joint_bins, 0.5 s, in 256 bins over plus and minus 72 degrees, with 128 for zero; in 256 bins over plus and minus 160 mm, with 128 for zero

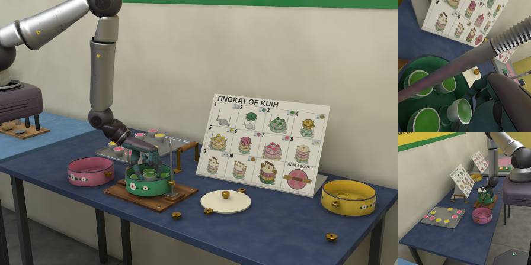R joints 50 67 5 119 16 -54 -25, 333 -331 77, -10 -29 -95, 71 -69 14, 24, tips 16 20 124, 15 72 125, 6 45 62, -10 43 56, -22 42 51. Torso joints 837. Base. Camera -697 -1315 659, 76 58 -30, 61 -80 -1

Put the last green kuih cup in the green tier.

128 134 128 124 127 126 129 23 128 128 128 128 128 128 128 128 128 128 128 128 128 128 128 128 128 128 128
